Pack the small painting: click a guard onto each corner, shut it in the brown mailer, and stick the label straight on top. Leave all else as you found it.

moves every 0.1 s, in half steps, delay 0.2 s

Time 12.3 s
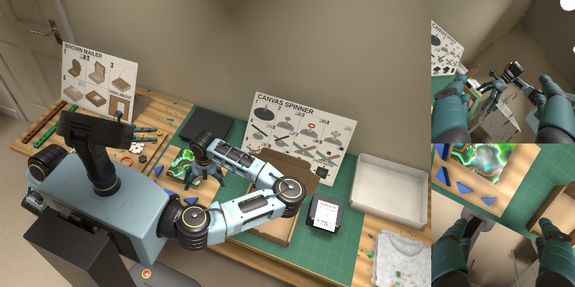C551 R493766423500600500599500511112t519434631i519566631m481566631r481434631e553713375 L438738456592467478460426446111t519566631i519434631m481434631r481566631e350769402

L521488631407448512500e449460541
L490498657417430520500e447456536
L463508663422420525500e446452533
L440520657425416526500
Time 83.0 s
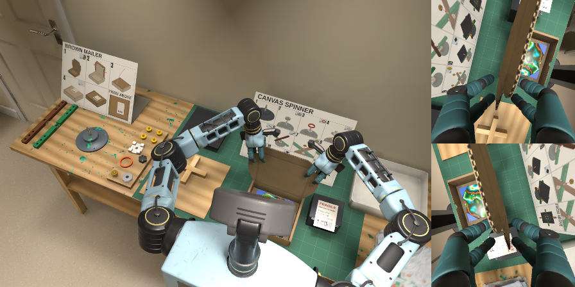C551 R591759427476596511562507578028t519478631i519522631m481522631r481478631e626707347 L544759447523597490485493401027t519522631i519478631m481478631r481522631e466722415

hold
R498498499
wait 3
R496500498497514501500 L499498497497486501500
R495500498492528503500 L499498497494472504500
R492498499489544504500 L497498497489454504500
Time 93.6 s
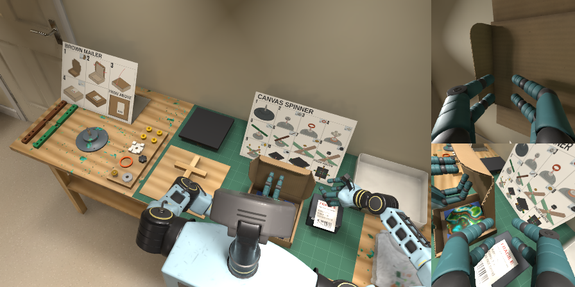C551 R604767416454563563576491564028t519478631i519522631m481522631r481478631e641718307 L559766426535460585514592537027t518522631i519478631m481478631r481522631e475751400

L500452504489500504500
L490458478489500504500
L478464455490500502500
L461472446483500499500
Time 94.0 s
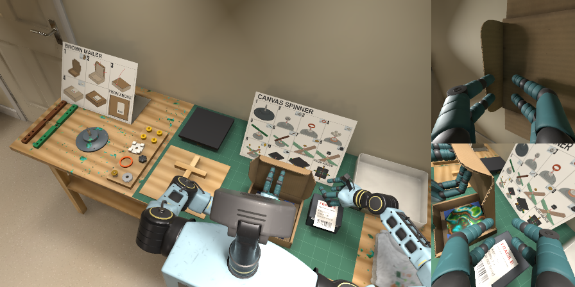C551 R604767416454563563576491565028t519478631i519522631m481522631r481478631e641718307 L559759428535459584515591538027t518522631i519478631m481478631r481522631e473750401

L445476452471498496500e446516489
L428482475452496494500
L415488500435494493500
L404490519421492491500
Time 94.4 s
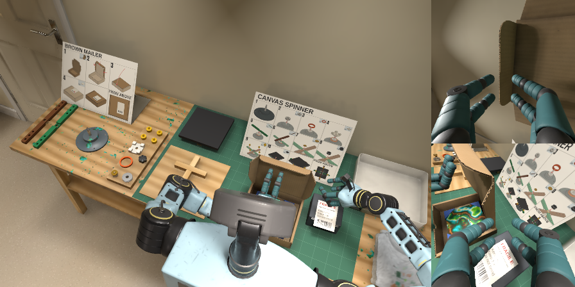C551 R604767416454563563576491565028t519478631i519522631m481522631r481478631e641718307 L555754421535467588514594530027t518522631i519478631m481478631r481522631e468750401

L400494528413492490500
L411500539408492490500e406468500
L421508551406492490500e413458503
L431510564404496489500e411444505
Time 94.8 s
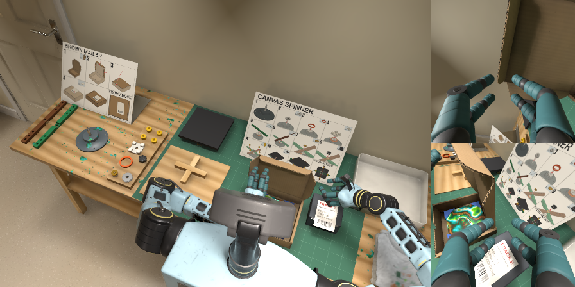C551 R604767416454563563576491565028t519478631i519522631m481522631r481478631e641718307 L543754422532496595516599499027t518522631i519478631m481478631r481522631e454750400

L433510569404502484500e399430497
L428508556407512477500
L427510538411522470500
L446518533418534462500
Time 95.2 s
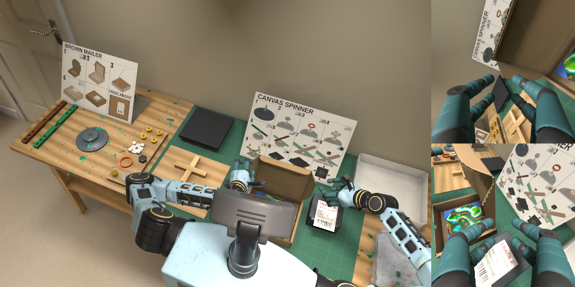C551 R604767416454563563576491565028t519478631i519522631m481522631r481478631e641718307 L530757432530546584521582447027t518522631i519478631m481478631r481522631e439743401

L473528541424540454500
L496532555433540449500
L509534565442536448500
L512530562452530455500
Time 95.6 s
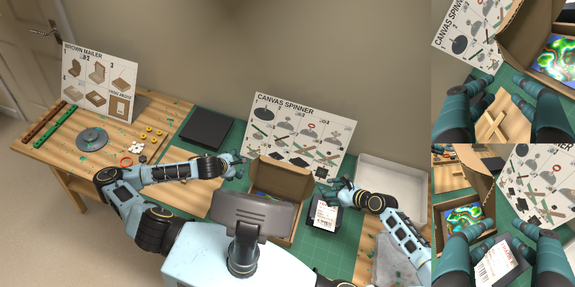C551 R604767416454563563576490565028t519478631i519522631m481522631r481478631e641718307 L522761438549571550521547414027t518522631i519478631m481478631r481522631e420729395

L510526552464524462500
L507516534478516475500
L504510515
hold
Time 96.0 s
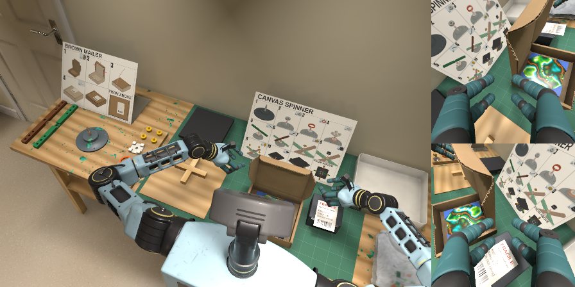C551 R604767416454563563576491564028t519478631i519522631m481522631r481478631e641718307 L524766446572567519512516402027t518522631i519478631m481478631r481522631e420729394

hold
hold
hold
hold
